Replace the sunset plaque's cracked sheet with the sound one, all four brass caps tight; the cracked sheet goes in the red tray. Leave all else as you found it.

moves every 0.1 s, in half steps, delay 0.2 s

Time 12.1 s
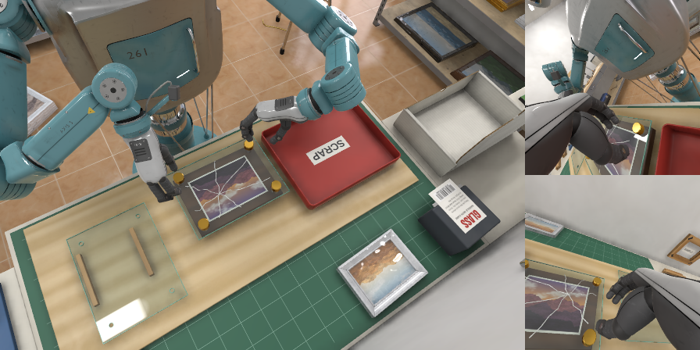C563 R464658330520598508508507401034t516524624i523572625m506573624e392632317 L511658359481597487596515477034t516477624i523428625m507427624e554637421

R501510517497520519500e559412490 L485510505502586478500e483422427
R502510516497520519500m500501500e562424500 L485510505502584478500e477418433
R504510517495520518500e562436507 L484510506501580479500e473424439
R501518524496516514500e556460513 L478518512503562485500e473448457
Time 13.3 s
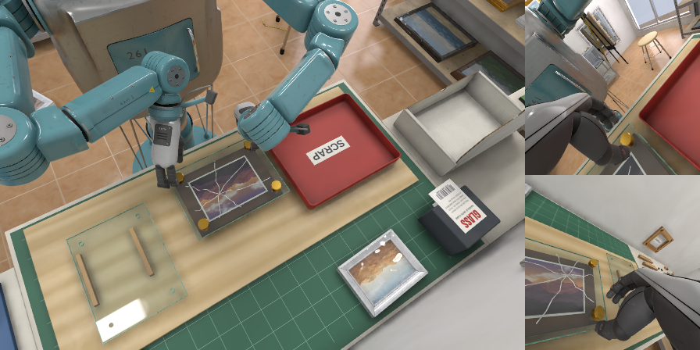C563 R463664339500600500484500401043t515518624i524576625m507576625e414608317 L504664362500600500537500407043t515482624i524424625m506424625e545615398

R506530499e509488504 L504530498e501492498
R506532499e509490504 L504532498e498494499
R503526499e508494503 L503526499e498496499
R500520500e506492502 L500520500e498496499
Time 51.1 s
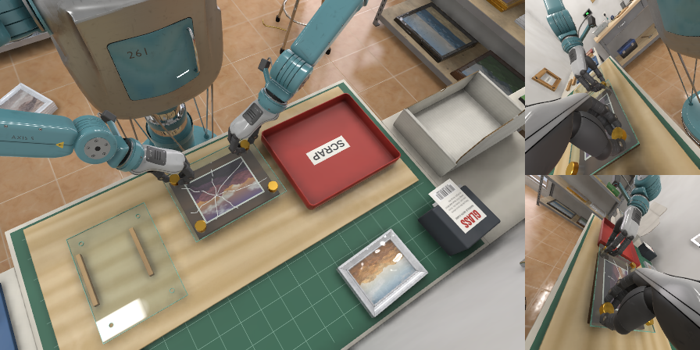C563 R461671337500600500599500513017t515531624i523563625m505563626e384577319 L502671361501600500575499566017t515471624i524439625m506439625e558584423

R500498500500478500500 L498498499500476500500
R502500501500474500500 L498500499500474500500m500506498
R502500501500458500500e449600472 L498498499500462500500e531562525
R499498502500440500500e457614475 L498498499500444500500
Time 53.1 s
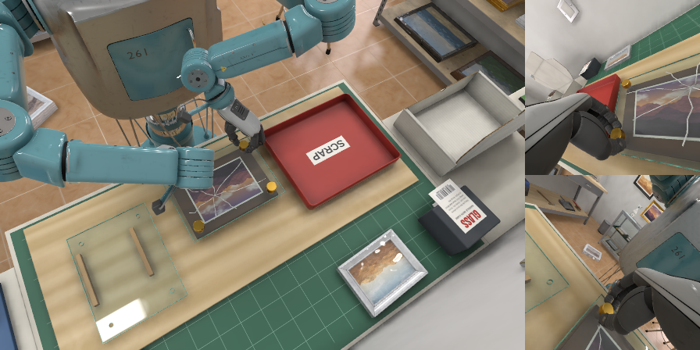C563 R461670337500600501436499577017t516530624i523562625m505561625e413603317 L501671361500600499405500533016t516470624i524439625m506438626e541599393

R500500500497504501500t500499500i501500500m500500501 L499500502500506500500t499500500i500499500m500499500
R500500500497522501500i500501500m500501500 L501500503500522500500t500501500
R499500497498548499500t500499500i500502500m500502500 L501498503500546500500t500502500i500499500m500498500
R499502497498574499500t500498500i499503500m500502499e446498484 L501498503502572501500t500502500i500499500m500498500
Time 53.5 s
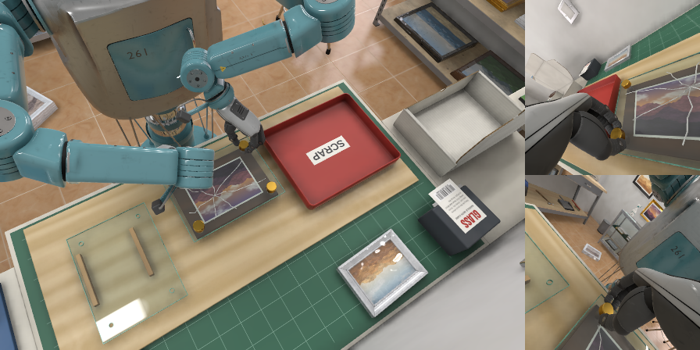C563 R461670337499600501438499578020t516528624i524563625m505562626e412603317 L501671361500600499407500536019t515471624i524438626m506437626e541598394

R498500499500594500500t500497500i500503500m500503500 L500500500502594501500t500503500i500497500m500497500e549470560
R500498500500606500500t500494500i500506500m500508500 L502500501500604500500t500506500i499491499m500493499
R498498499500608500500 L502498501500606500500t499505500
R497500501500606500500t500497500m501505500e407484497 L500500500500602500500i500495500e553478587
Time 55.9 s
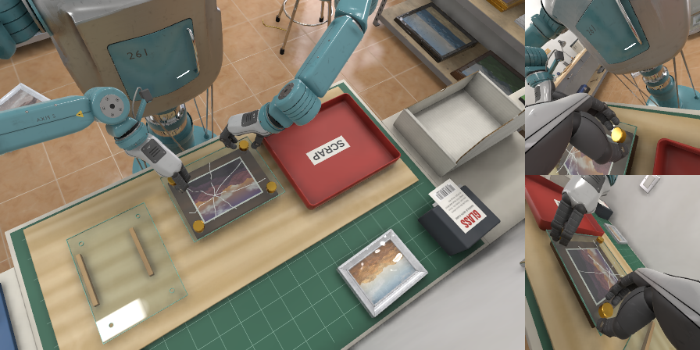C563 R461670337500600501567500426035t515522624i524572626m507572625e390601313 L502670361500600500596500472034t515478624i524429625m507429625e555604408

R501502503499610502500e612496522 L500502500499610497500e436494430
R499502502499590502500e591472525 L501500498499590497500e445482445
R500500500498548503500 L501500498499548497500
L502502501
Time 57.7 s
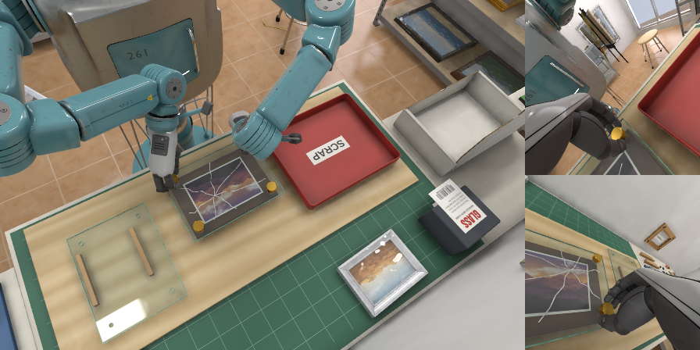C563 R461671337500600500484500401020t515529625i524564626m507564626e414600317 L501671361500600500537500407019t515471624i524437626m507437626e542603394

R499500502500496500500t501512496i498490497m499492497 L500500500500498500500t501486496m499507497
R499500502500476500500t501514496i498490497 L500498500500476500500i498509497
R499498502500450500500t501515495i498489496m500492496e468478494 L500498500500450500500t501487496m500507497
R498498499500422500500m500492497 L500498500500422500500
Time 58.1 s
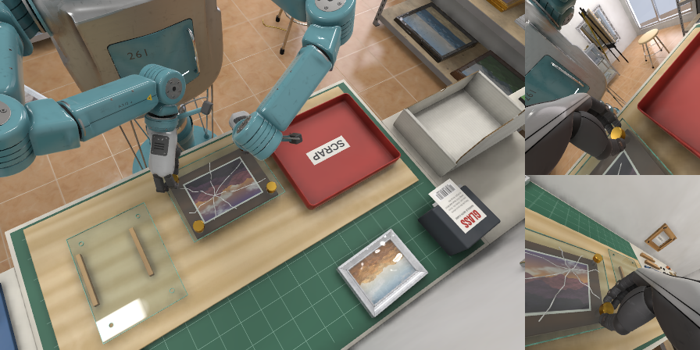C563 R461671337500600500490500400017t516530624i524562626m506562625e413599317 L502671361500600500543500410017t515469624i524438625m506437625e543603394

R498498499500402500500e414468485 L500498500500402500500t502486496i498509497e555494559
R498498499500394500500m500493497 L500498500500392500500
R498496499500392500500e387476494 L500498500500390500500e556484579
R498496499501394498500 L498498499500392500500
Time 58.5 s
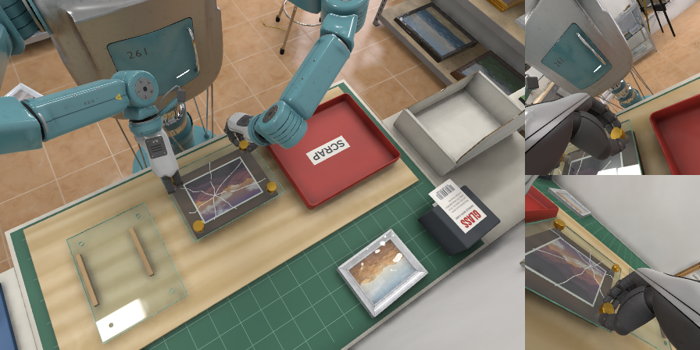C563 R461671337499600500552500414016t516530624i524561626m506562625e397594314 L502671361501600500589499455017t515469624i524438625m506437625e553603406

R498496499501398498500e409476512 L498496499498394499500e538470574
R498498499503406499500e434476510 L498496499497402501500e525460561
R499498502502412501500 L498496499499410502500
R499498502501430498500 L498498496499428502500
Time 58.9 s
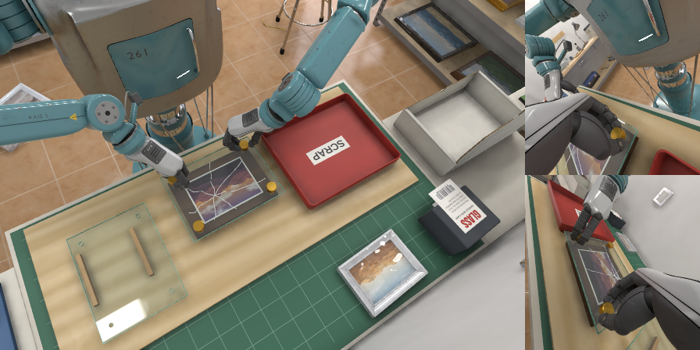C563 R461671337499600500596501470016t516531624i524561626m506562625e379589315 L502671361501600500596499528017t515470624i524438625m506437625e561596421

R500496500499454497500e506470509 L498496496499452502500e487440501
R500496500501470498500e521460511 L497496498499468502500
R499498502503474499500t500512497i498491498m500494498 L499498497500474500500
R499498502500476500500t501511497i499492498m500495498e545448519 L499498497500476500500
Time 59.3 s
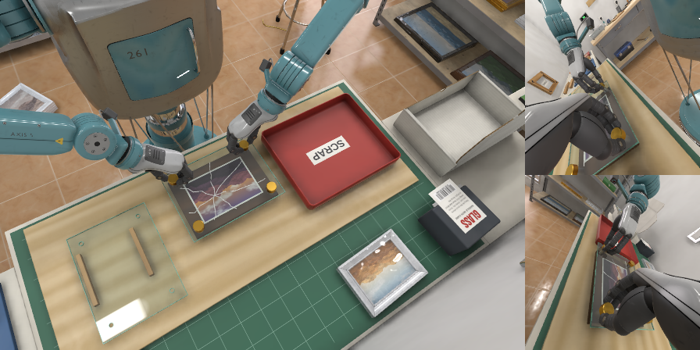C563 R461670337500600500600500508017t515530624i524561626m506562625e380581317 L501670361500600500578500563017t515470624i523439625m506438625e559585423

R501498498498478499500t501510497e524472511 L501498498500476500500e475454484
R499498497500478500500i499493497e499508497 L497498501500476500500
R500498500500476500500 L497498501500476500500
R502500501500462500500 L497500501500466500500
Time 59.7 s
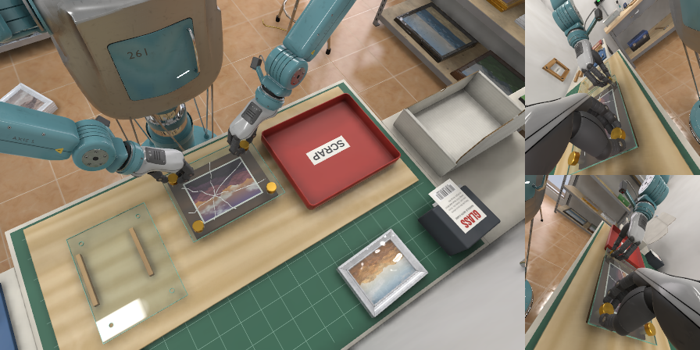C563 R461670337500600500597500525017t516530624i525561626m507562625e385575319 L501670361500600500566500575017t515470624i523439625m506438625e555577420

R502500501500444500500e454614472 L501500498500448500500e544588531
R497498501500432500500t500514496 L502498497500434500500
R498498499500418500500t500516496i498492498 L502498497498420499500
R498500499500404500500t501516495i498491497m499494498 L501498498498408499500e493544462
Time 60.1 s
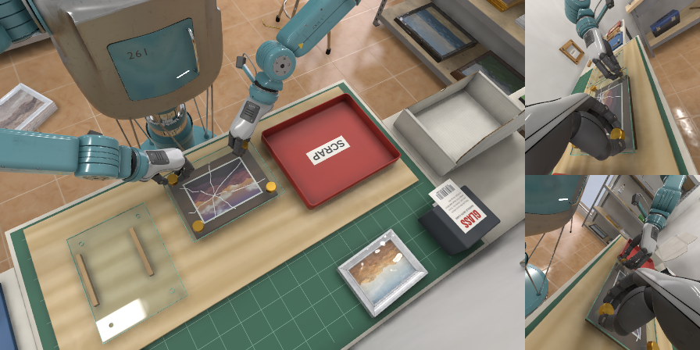C563 R461670337499600500582501557017t516529624i524561625m507562625e378594314 L501671361500600501537499593017t515470624i523439625m506438625e561591425

R498500499503396499500 L501498498497400501500
R500500500501392498500m500493497 L503498499497396501500e459522416
R500500500500390500500i498490497e598512504 L501500498500394500500
R500500500500390500500 L500500500501392498500e434510403
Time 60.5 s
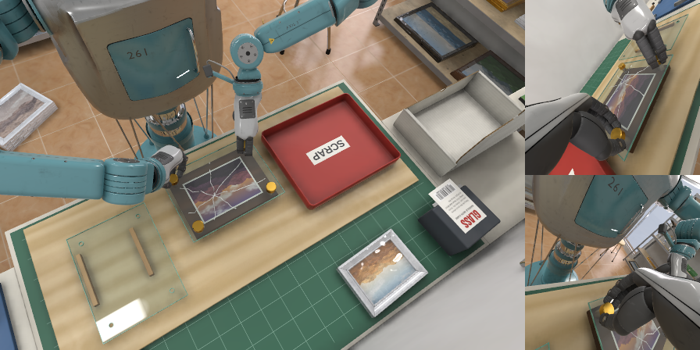C563 R461670337500600500524500597016t515530624i524561626m506562625e391603313 L501670361500600500469500595017t515470624i523439625m506438625e557599414

R500500500500390500500 L500498500501390498500t501484495i499507498e424508411
R500500500500392500500e587492520 L499500502501392498500e421484423
R500500500497424501500 L499500502499424497500e443472449
R500500500497466501500
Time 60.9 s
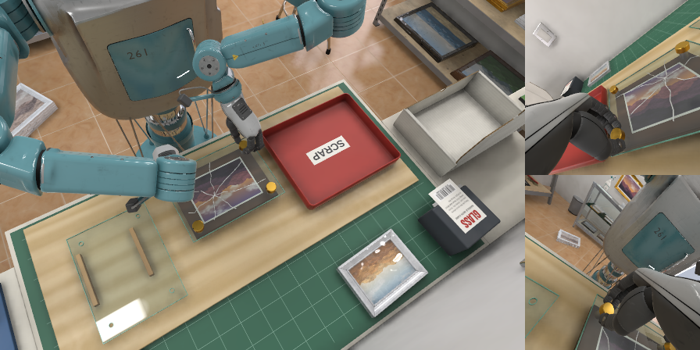C563 R461670337500600501448499585017t516530624i524561626m507562625e410604316 L501671361499600500411499546017t513469624i524439625m506437625e543600396

Rt500514496m499494498
Rt499510498i499492498m500496499 Lt503486496m500508497
hold
Rt499510497
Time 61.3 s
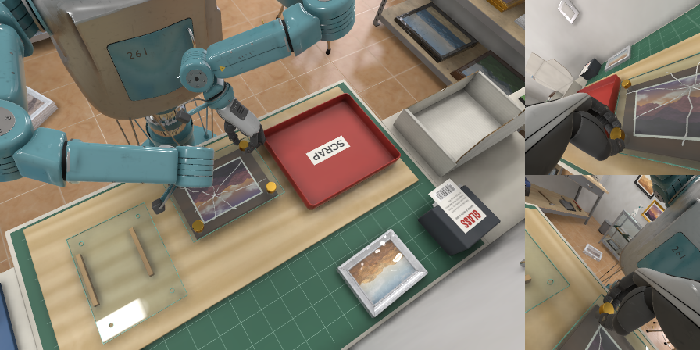C563 R461671337500600500435500576017t516530624i524561626m506562625e413603317 L501671361500600500406500533017t513469624i524439625m506437625e540598393

Rt500509498i499494498 Lt503488497i499507498m499507498
R500500500500504500500t500504499i499497499m500498499 L501498503t501495499i500503499m500503499
R502500501500508500500t500499500i500501500m499500500 L502498504500506500500t499500500i500499500m500499500
R502500501500526500500i500501500m500501500 L502498504500526500500t499501500
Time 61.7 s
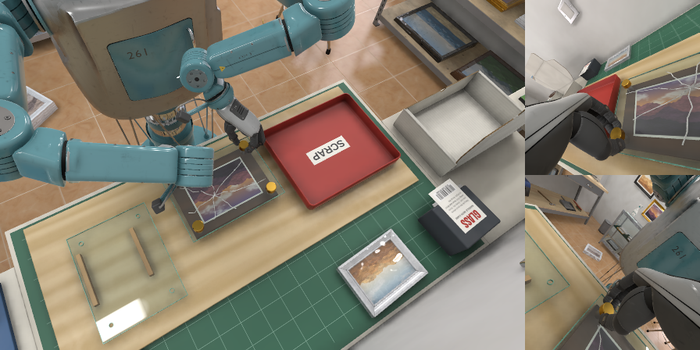C563 R461670337500600500436500577018t515530624i525561626m507563625e413603317 L501671361500600500406500533017t514470624i524438625m506437625e540597393

R502500501500552500500t500498500i500502500m500502500e466498490 L502498504500552500500t499502500i499498500m500498500
R500498500500578500500t500498500i500502500m500502500 L502500501502578501500t499502500i499498500m500498500
R500498500500596500500t501496500i499505500m500504500e421494482 L500498500502596501500t500504500i500496500m500495500e555470566
R500500500500606500500t500494500i499510499m500507500 L500498500500604500500t501506500i500492500m500494500
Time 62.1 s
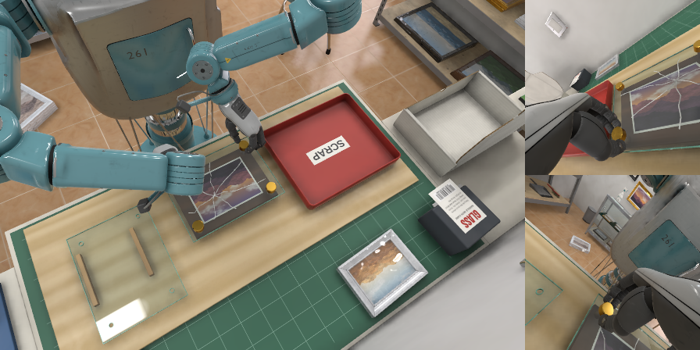C563 R461670337500600500466500594022t515527624i525564626m507565626e406603315 L501671361500600500423500563022t514472624i524435626m507435625e545595398

R498500499500608500500t500496500i499508499e403488492 L500498500500604500500t501505500e559474588
R500498500500606500500i500504499 L502500501500602500500t501503500i500496500
R499498502500604500500e419470504 L500500500501600503500e540490585
R501500503501598498500i500499500 L501500498501594503500i500501500e532500568
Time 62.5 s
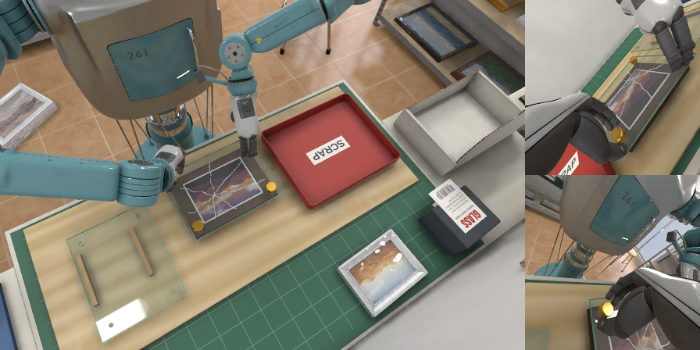C563 R461670337499600499541501591035t515523624i524573625m507571626e387600313 L501670362501600500486500599034t514477624i524428626m507429625e557589415

R502498501501590498500 L501498498501586503500
R502498501501574498500e483436515 L501498498499570502500e494462513
R500498500501550498500 L499498497497548501500
R501498498500532500500 L499500497500530500500
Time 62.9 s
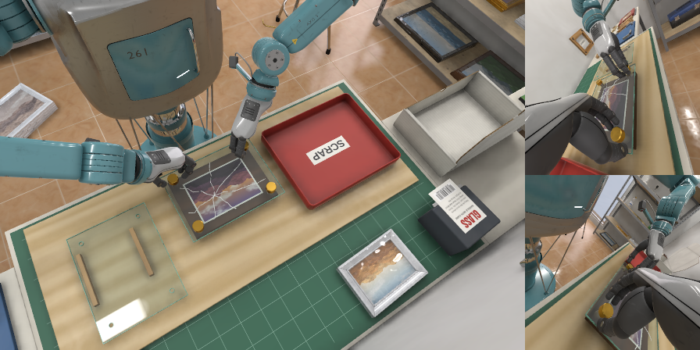C563 R461670337500600500587501548035t515522624i524572625m507572626e378590315 L501670362500600501546499589034t515478624i524429626m507429625e560585424

R501500498500524500500 L500500500502524501500
R500500500500524500500e521462511 L500500500500524500500
R499500502500524500500e515470510 L503500499499522497500e473460480
R499500502500524500500 L501500498499522497500e496494495
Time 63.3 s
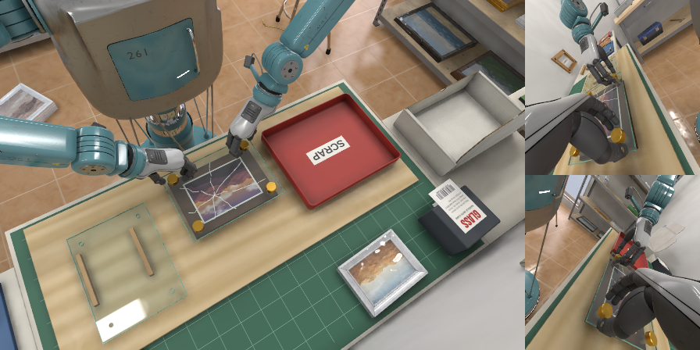C563 R461670337500600500596500529035t515522624i524572625m507572626e381581317 L501670361500600500563500578034t515478624i524429626m507429625e554576420

R501500503502524501500 L498500499500524500500
R502500501502532501500e470552488 L497502501502536501500
R502500501500550500500e455586481 L499502502502552501500e548616529
R499500497498564499500 L501500503500566500500e535620516
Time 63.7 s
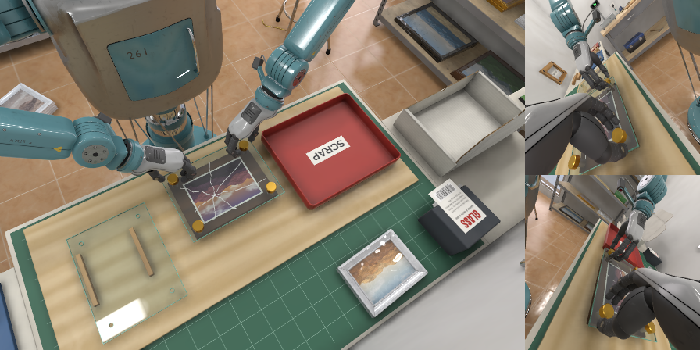C563 R461670338499600501599501511035t515522624i524572625m507572626e379583317 L501670361501600500577499564034t515478624i524429626m507429625e557582422

R500498496498578499500 L503500502500580500500
R501500498500590500500 L504500500500594500500
R501500498500598500500 L501500498499604502500e470532433
R499500497498602499500 L500500500499608502500
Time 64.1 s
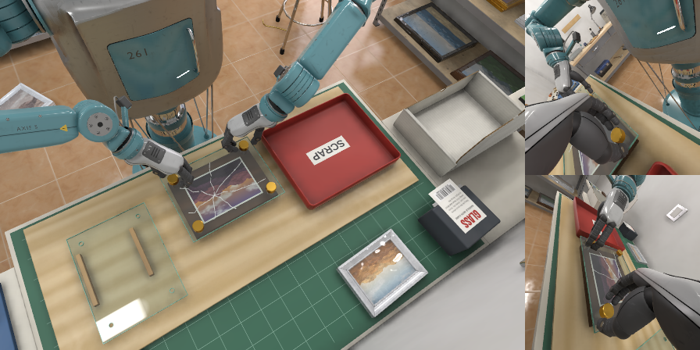C563 R461670337499600500591501458035t515522624i524572625m507572626e378597314 L502670362501600500599499514034t515478624i524429626m507429625e561602420

R500500500498606499500e611518498 L500500500500610500500e449512417
R499502502499608502500e622512507 L500502500501610498500
R499504502499608502500e616510516 L501500498501610498500
R499504502501606503500e608486525 L501500498499608497500e437490435
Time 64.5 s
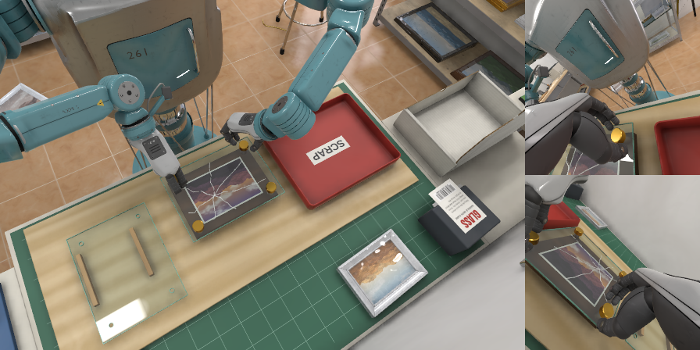C563 R461670337501600501537500407035t515522624i524572625m507572626e399601314 L502670361499600500580500440034t515478624i524429626m507429625e551605403

R499502502499578502500e577472524 L500500500499578497500
R500498500499536502500 L500500500499536497500
R500500500499508502500
R500500500
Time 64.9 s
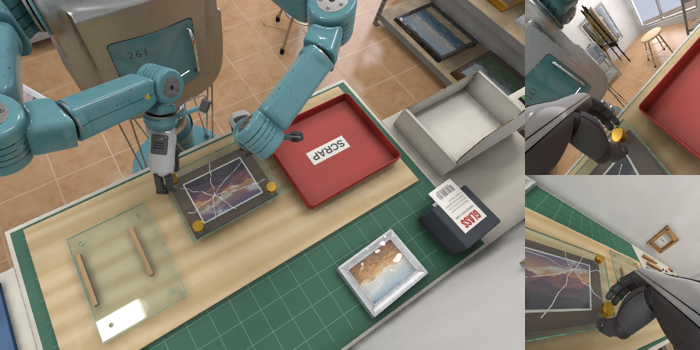C563 R461670337500600500484500401035t515522624i524572625m507572626e414599317 L502670361500600500537500407034t515478624i524429626m507429625e542604394

hold
Rt500503500i500496500m500495500 Lt500496500i500505500m500504500
Rt500504500i500495500m500494500 Lt500495500i500506500m500505500
Rt500504500i500495500m500494500 Li500507500m500505500
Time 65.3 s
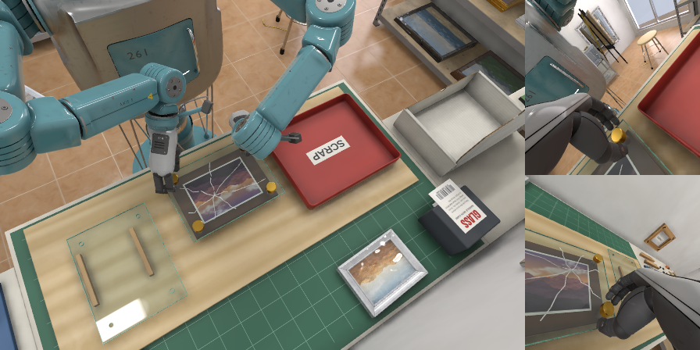C563 R461670337500600500484500401033t515523624i524571625m507571626e414599318 L502670361501600500537500407033t515477624i524430626m507429625e542604394

Rt500504500i500495500m500494500 Lt500496500i500507499m500505500
Rt500504500i500495500m500494500 Lt500496500i500507499m500505500
Rt500504500i500495500m500499499 Lt500496500i500506500m500505500
Rt500504500i500499500 Lt500499500i500501500m500501500
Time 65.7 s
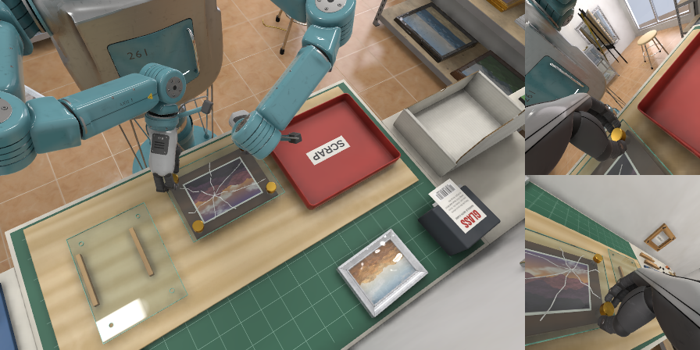C563 R461670337500600500484500401022t515528624i524565626m507565626e414599318 L502670361501600500537500407021t515472624i524437625m507436625e542604394

Rt500504500 Lt501493498i499503498m500503498
Rt500503499i499496499m500495499 Lt501487496i498506497m499506497
Rt500508498i499492498m499491498 Lt502483495i498509497m499508497
Rt501514495i498489496m499489496 Lt501485495
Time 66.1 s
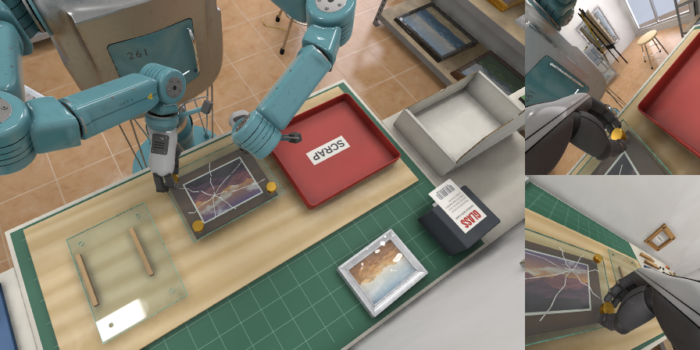C563 R461670337500600500484500401018t516531624i524563626m507564626e414599318 L502670361501600500537500407018t515470624i524438625m506437625e542604394

Rt501515495i499490497 Lt501485496m500508497
R499500502500492500500t501515495i499490497m500490496 L500500500500492500500
R499498502500470500500 L500498500500468500500i499509497e516496515
R500498500500442500500 L500498500499440502500t501489497i499507498m500507498
R500498500502414501500e430472486 L500498500499414502500t501490497m500506498e548496550
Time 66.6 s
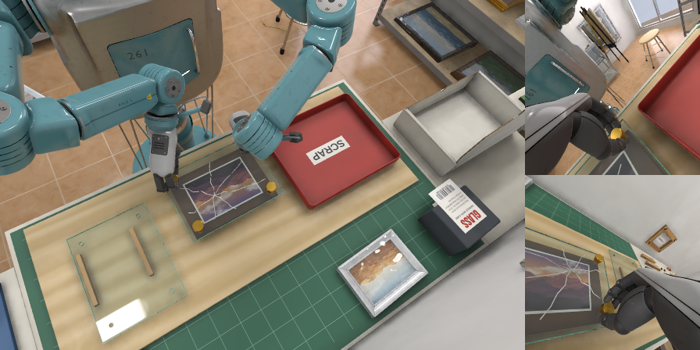C563 R461671337500600500493500400016t516531624i525562625m506563625e413598317 L502671361501600500545500411017t515470624i524438625m506437625e543604395

R500496500502398501500 L500498500500398500500
R498496499501394498500e392472490 L500498500500392500500e557490575
R498498499501394498500 L500500500500392500500t502488497m499507497
R500498500500396500500e400476504 L500498500499392502500t502486496i499508498m499508497e544476579
